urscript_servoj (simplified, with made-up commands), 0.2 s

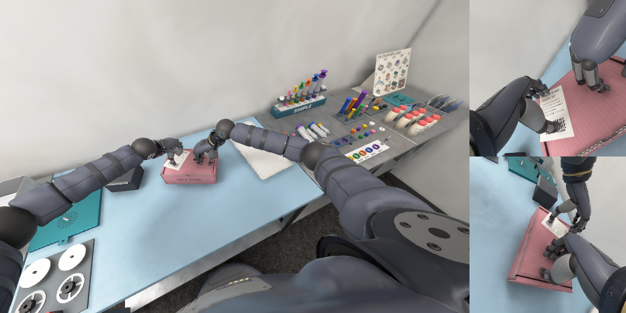R joints 58 28 -69 84 68 -56 -11, 578 -43 953, 0 -2 -100, 51 86 -2, 25, tips 15 27 124, 21 67 125, 4 67 125, -12 67 122, -28 69 109. L joints 68 29 -85 81 44 -44 41, 656 71 958, 12 -5 -99, -89 43 -13, 69, tips 14 -5 124, 21 -88 126, 4 -89 125, -12 -89 122, -27 -90 109. Torso joints 799. Base. Head -19 50. Camera 120 -25 1507, 61 -21 -76, -33 -94 0
right: servoj([1.0190, 0.4923, -1.2005, 1.4679, 1.1927, -0.9808, -0.1901])
right: rq_move(189)
right: set_thumb([0.015, 0.027, 0.124])
right: set_index([0.021, 0.067, 0.125])
right: set_middle([0.004, 0.067, 0.125])
right: set_ring([-0.012, 0.067, 0.122])
right: set_little([-0.028, 0.069, 0.109])
left: servoj([1.1893, 0.5104, -1.4880, 1.4178, 0.7731, -0.7639, 0.7071])
left: rq_move(73)
left: set_thumb([0.014, -0.005, 0.124])
left: set_index([0.021, -0.088, 0.126])
left: set_middle([0.004, -0.089, 0.125])
left: set_ring([-0.012, -0.089, 0.122])
left: set_little([-0.027, -0.090, 0.109])
set_torso([0.799])
set_base([0.000, 0.000, 0.0000])
set_head([-0.3353, 0.8657])

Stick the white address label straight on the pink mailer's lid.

right: servoj([1.0141, 0.4883, -1.2057, 1.4558, 1.1953, -0.9826, -0.1969])
right: rq_move(185)
right: set_thumb([0.014, 0.027, 0.124])
right: set_middle([0.004, 0.068, 0.126])
left: servoj([1.1885, 0.5160, -1.4790, 1.4369, 0.7599, -0.7722, 0.7231])
left: rq_move(77)
left: set_thumb([0.023, -0.007, 0.124])
left: set_index([0.021, -0.089, 0.125])
left: set_middle([0.004, -0.089, 0.126])
left: set_ring([-0.012, -0.089, 0.121])
left: set_little([-0.027, -0.091, 0.109])
set_base([0.000, 0.000, -0.0001])
set_head([-0.3331, 0.8661])
